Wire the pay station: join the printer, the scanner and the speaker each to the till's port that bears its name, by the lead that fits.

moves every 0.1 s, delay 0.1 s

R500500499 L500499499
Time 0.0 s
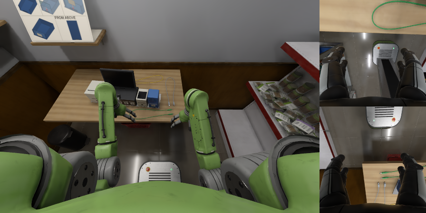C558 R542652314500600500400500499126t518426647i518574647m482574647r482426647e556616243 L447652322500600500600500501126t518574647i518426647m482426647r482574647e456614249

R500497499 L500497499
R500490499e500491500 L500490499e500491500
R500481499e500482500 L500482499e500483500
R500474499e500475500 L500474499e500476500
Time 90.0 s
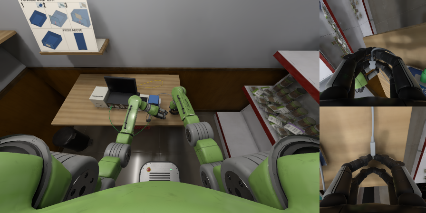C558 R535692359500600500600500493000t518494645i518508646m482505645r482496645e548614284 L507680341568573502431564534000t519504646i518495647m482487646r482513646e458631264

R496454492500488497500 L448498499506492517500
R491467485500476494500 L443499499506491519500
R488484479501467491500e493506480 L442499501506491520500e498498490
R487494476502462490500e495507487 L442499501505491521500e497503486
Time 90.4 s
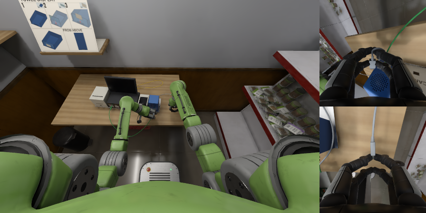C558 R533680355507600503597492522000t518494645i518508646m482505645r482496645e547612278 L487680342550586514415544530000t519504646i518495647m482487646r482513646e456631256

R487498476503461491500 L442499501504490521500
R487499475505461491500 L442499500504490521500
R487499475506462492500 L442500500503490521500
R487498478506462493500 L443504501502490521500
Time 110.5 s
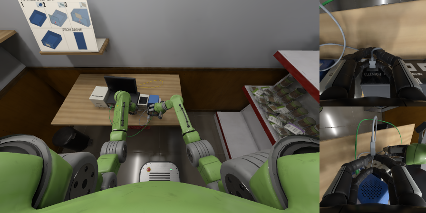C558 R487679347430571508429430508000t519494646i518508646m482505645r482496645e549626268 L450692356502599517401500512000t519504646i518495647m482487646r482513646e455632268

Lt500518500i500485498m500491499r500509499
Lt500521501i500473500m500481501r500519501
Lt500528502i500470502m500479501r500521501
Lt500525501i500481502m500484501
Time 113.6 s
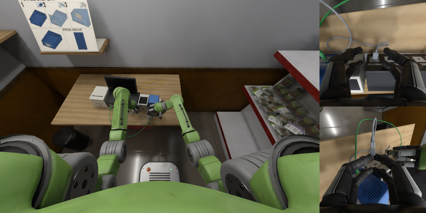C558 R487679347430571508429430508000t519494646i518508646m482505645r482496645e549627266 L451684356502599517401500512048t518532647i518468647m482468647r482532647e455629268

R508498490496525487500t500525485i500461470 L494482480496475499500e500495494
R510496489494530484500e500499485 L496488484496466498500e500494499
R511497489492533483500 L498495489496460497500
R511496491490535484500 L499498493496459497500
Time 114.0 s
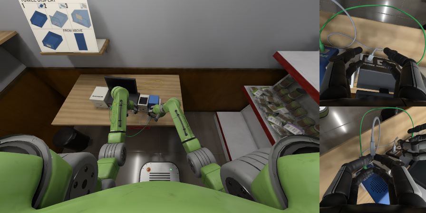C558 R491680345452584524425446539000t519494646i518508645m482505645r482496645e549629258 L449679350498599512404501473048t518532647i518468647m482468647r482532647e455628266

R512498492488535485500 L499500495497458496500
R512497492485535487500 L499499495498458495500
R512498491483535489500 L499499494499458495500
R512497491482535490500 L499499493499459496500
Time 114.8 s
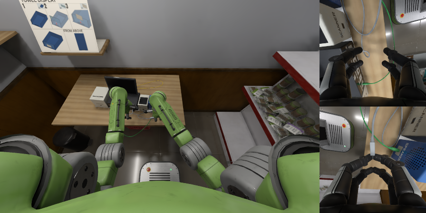C558 R502679337496600498497502600000t519494646i518507645m482505645r482496645e541615270 L448679344501600508498508400048t518532647i518468647m482468647r482532647e455623263

R502501491479534510500 L512496495494459496500
R500501490481535513500 L519494495490460494500
R499501489484536516500 L527492496486462491500
R499502488486536518500 L532491496483464487500
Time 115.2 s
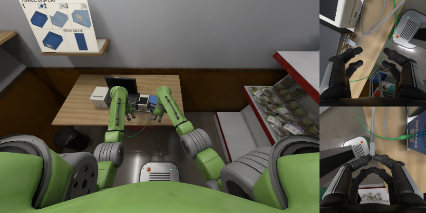C558 R501679332473594478542531585000t519494646i518507645m482505645r482496645e544611274 L456677342508600497552493415048t518532647i518468647m482468647r482532647e455616266

R499502488488536520500e520510477 L534489495482465484500e499486517
R499502488490536520500e519519467 L535489495484465481500e496487515
R499502487493534519500e516521461 L535490495486466479500e495494504
R499502488495530517500 L534490495489466478500e496501493
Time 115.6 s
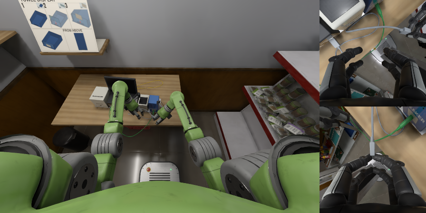C558 R499680329443581485563554555000t519494646i518507645m482505645r482496645e552617261 L468673341533593486578465448048t518532647i518468647m482468647r482532647e454610272

R499502490497524514500t500526484i500462472 L531492493492468478500e497511482
R499501493499518511500e504504482 L528492494495472480500e499517475
R499501495500510506500 L523494495497477483500e501516475
R500500498500504502500 L517496497499483487500
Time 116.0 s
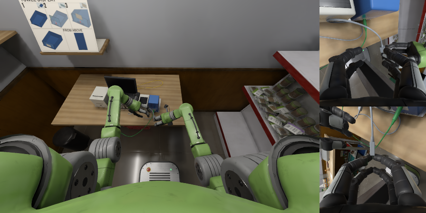C558 R498679327427569503566568531000t519494646i518507645m482505645r482496645e554618251 L483668340563577499577437490048t518532647i518468647m482468647r482532647e454615264

L509498499500490493500
L503499499500497497500
hold
hold
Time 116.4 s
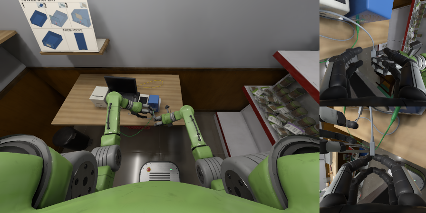C558 R498679326427569503566569530000t519494646i518507645m482505645r482496645e554618250 L485667339568573505573432496048t518532647i518468647m482468647r482532647e454616260

L509507500500499499500t500496500i500503500m500503500r500497500
L517515502499499498500t500491500i500509500m500508500r500492500
R500499499 L520519502499499498500t500487500i500512500m500512500r500488500
L518517502499499499500t500487500i500512500m500512500r500488500
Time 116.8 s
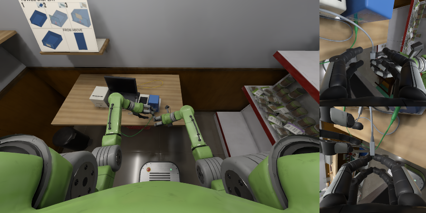C558 R498679326427569503566568531000t519494646i518507645m482505645r482496645e554618250 L491672340570571504572430498034t518524647i518475647m482474647r482526647e455618262

L515514500t500494500i500511500m500512500r500488500
L511510500t500494500i500506500m500505500r500495500
L506505499i500505500m500505500r500495500
Lt500491497i500509497m500509497r500491497
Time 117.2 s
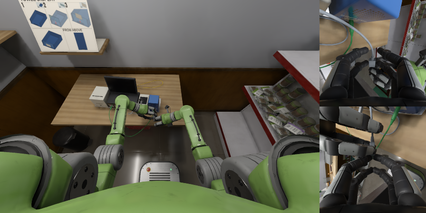C558 R498679326427569503566568531000t519494646i518507645m482505645r482496645e554618250 L495677341570571504571430499016t518516647i518484647m482483647r482517647e455620262

Lt500485493i500520491m500521491r500480491
Lt500501500i500500501m500502500r500499500
Lt500505502i500494502
hold
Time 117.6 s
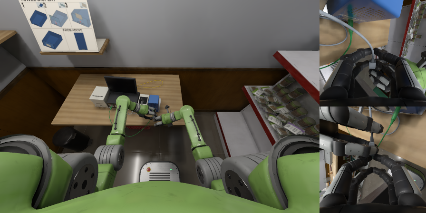C558 R498679326427569503566568531000t518494646i518507645m482505645r482496645e554618250 L495677341570571504572430499005t518511646i518490646m482485647r482515647e456620262

Li500496501m500502500
Lm500503499
Lr500498500
hold
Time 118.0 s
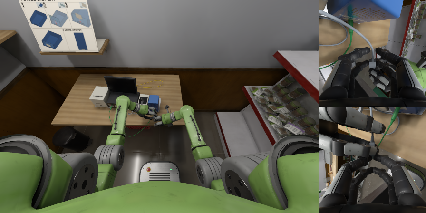C558 R498679326427569503566568531000t518494646i518507645m482505645r482496645e554618250 L495677341570571504572430499011t518514646i518486646m482485647r482515647e456620262

Rt500521488i500470481m500471481r500529481 Lt500498500i500502500r500499500
Rt500507497i500489495m500489495r500511495 Lt500495500i500505500m500501499
Rt500499500i500501500m500501500r500499500
Rt500499500 Lt500495500i500505500
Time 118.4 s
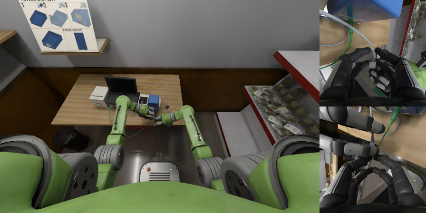C558 R498679326427569503566569531000t518493646i518509646m482506646r482495646e554618250 L495677341570571504571430499004t518510646i518489647m482484647r482515647e456620262

Rt500498500i500501500m500501500r500499500 Lt500495500i500505500m500501500
Rt500498499i500501499m500501499r500499499 Li500505500
Rt500494500i500505500m500505500r500494500 Lt500498499i500504498m500505498r500494498
Rt500491500i500510500m500509500r500490500 Lt500490494i500516491m500518492r500481491
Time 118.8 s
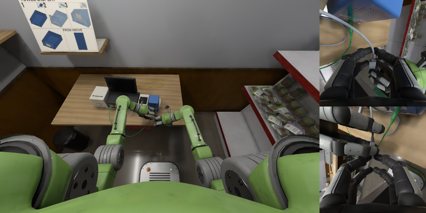C558 R498679326427569503566568531006t518490646i518511646m482508645r482492645e554618250 L495677341570571504571430499000t518506647i518493647m482484647r482515647e456620262

Ri500511501m500509501r500490501 Lt500495497i500508495m500510496r500489496
Ri500506501m500507501 Lt500499499i500503499m500505499r500495498
Ri500501501 Li500502499
Li500502499
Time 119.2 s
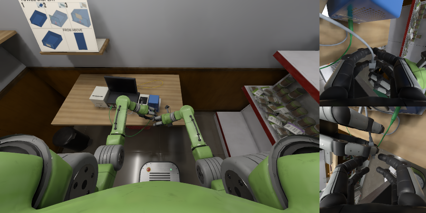C558 R498679326427569503566568531022t518482646i518520647m482517646r482483646e554618250 L495677341570571504571430499000t518507646i518493646m482484647r482514646e456620262

Ri500498500r500499500
Rm500501500
hold
Li500503499
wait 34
R502498499e500504498 Le500499501
R512488498
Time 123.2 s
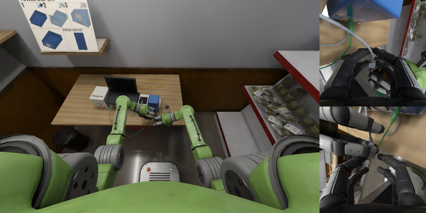C558 R498679326427569503566568531021t518482646i518519647m482518646r482482646e554618250 L495677341570571504571430499000t518507646i518493646m482484647r482514646e456619262

R523478498500498499500
R529475501501488491500
R529480504501476482500 L499499499500501500500
R523487507503468475500 L494499500501508505500
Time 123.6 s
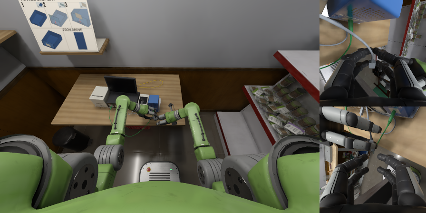C558 R507671327433574497568563538021t518482646i518519647m482518646r482482646e554614255 L495677341570571504572430499000t518507646i518493646m482484647r482514646e455619262

R517494508504465472500 L487499502502516511500
R513498508506465470500 L481498503504524517500
R512498507509465472500 L476498502506530520500
R512497505511464478500 L474497501509533521500
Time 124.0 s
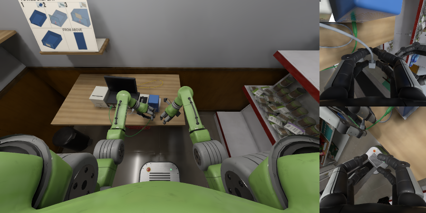C558 R516670329472594480560533573021t518482646i518519647m482518646r482482646e550609266 L489677341556582491579444477000t518507646i518493646m482484647r482514646e456616270

R513496504510462485500 L473497500512534521500
R513496503509461491500 L473497499515534520500
R513495504508460495500 L473498499517534518500
R513496504508460497500 L471499499518535515500
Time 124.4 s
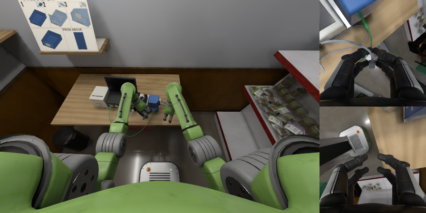C558 R522669332501599488509511599021t518482646i518519647m482518646r482482646e547612266 L475676342521597490566478428000t518507646i518493646m482484647r482514646e458616270

R512496504508460498500 L468499500517537512500
R512497504508460500500 L458500501512539509500
R512497504506460501500 L449501503506541507500
R511498504503460501500 L443502505502541507500
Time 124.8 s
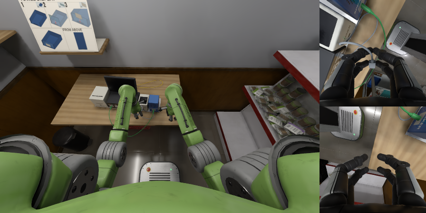C558 R527667335504600500460502592021t518482646i518519647m482518646r482482646e549617262 L461676342507600500526499404000t518507646i518493646m482484647r482514646e456622266

R509498504501459501500 L442502505501542507500
R509498504499459501500 L441502505501542507500
R509498504499459501500 L440502504502542507500
R509498503499460500500 L441501503503542507500
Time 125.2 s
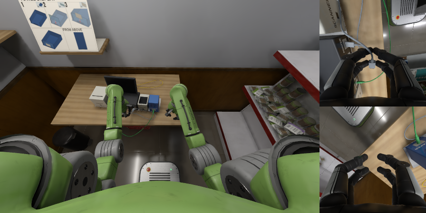C558 R531667337501600502413500549021t518482646i518519647m482518646r482482646e550620262 L434678345497600501461500408000t518507646i518493646m482484647r482514646e451625269

R509498502499460500500 L441501503504542507500
R508498502499463500500 L440501503505541506500
R507498503499468500500 L440502503506541505500
R505499503499475500500 L439503504507542504500
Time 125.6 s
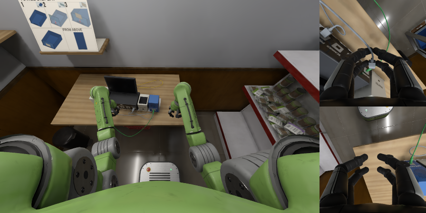C558 R534666338500600501400500504021t518482646i518519647m482518646r482482646e551621264 L412678346493599509420500440000t518507646i518493646m482484647r482514646e444628270

R505499501499481500500 L439505506507541504500
R503499500499489500500 L439511509507537503500
L442517511507532502500
L453523512506524501500
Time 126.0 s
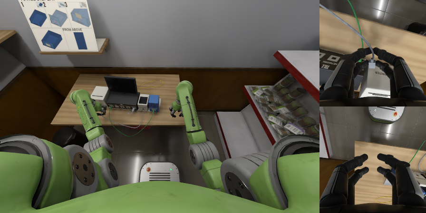C558 R536666339500600500402500481021t518482646i518519647m482518646r482482646e551621266 L384683350499598521400500496000t518507646i518493646m482484647r482514646e432628275

L468525512505516501500
L485522513503508501500
L497514513
L502506509
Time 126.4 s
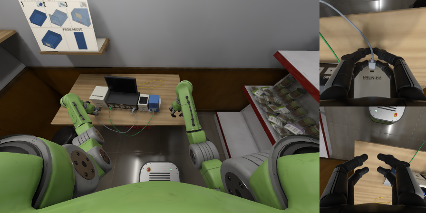C558 R536666339500600499402500481021t518482646i518519647m482518646r482482646e552621265 L376692355503597525401500511000t518507646i518493646m482484647r482514646e424625281

hold
L502499500
hold
hold
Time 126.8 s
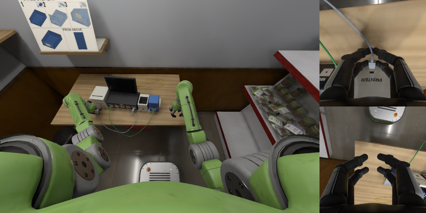C558 R536666339500600499402500481021t518482646i518519647m482518646r482482646e551621265 L376693356502597525401499511000t518507646i518493646m482484647r482514646e424625282

hold
L502499500
R502500499
hold
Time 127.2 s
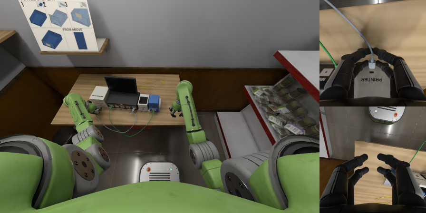C558 R536666339500600499402500481021t518482646i518519647m482518646r482482646e551621265 L376693357502597525401499511000t518507646i518493646m482484647r482514646e424625282

hold
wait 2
Lt500500499i500501500m500505499r500496499
Lt500504500i500496500m500503499r500498499
Lt500507501i500493501m500502500r500500501
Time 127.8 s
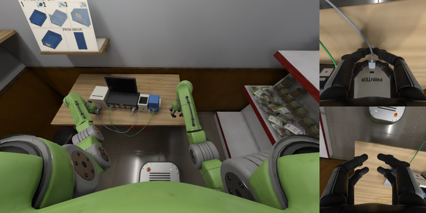C558 R536666339500600499402500481021t518482646i518519647m482518646r482482646e551621265 L376693357502597525401499511001t518509646i518492646m482484647r482514647e424625282

Lr500500501
Lm500502499r500499500
Lm500503499
hold
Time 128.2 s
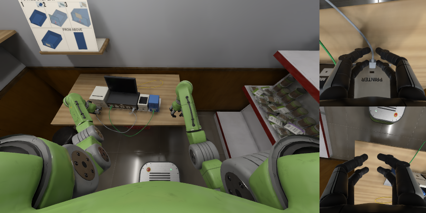C558 R536666339500600499402500481021t518482646i518519647m482518646r482482646e551622265 L376693357502597525401499511011t518514647i518487647m482485647r482515647e424625282

Lm500503499r500498499
hold
Lr500497499
Lt500497500i500503500m500502499
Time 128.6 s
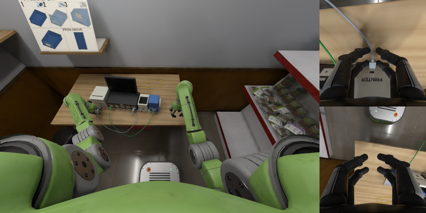C558 R536666339500600499402500481021t518482646i518519647m482518646r482482646e551621265 L376693357502597525401499511011t518513647i518487647m482485647r482515647e424625282

Lt500495500i500505500m500501500r500498500
Lt500495500i500506500
Lt500495500i500506500
Lt500495500i500506500r500498499
Lt500494497i500509495m500512495r500487495
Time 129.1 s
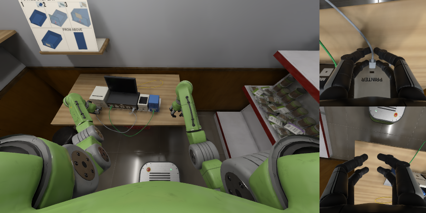C558 R536666339500600499402500481021t518482646i518519647m482518646r482482646e551621265 L376693357502597525401499511000t518508647i518493647m482484647r482515648e424625282

Lt500485491i500522486m500526487r500473486
Lt500482489i500526483m500530484r500470484
Lt500490494i500516491m500520491r500480491
Lt500498499i500505498m500510497r500490497
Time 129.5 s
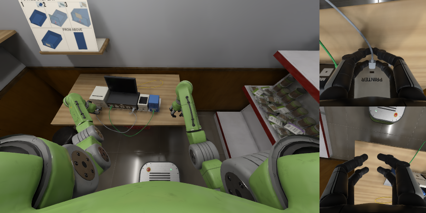C558 R536666339500600499402500481021t518482646i518519647m482518646r482482646e551621265 L376693357502597525401499511000t518507646i518495645m482485647r482513647e424625282

Lt500501500i500500499m500506499r500495499
Lt500501499m500506498r500494498
Li500500499
Lt500500499
Lt500489495i500515492m500521490r500479490
Lt500479488i500529481m500535480r500465479
Lt500475484i500534475m500542473r500459472
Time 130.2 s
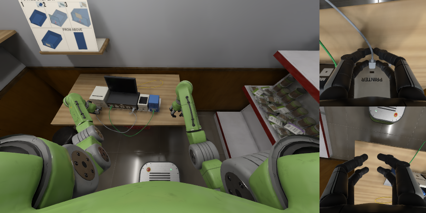C558 R536666339500600499402500481021t518482646i518519647m482518646r482482646e551621265 L376693357502597525401499511000t518506645i518495644m482485646r482513647e424625282

Lt500482489i500526483m500534481r500467480
Lt500489494i500517491m500525489r500475488
Lt500497498i500507497m500515494r500485494
Lt500504500i500497501m500505498r500495498
Lt500503500i500496501m500506498
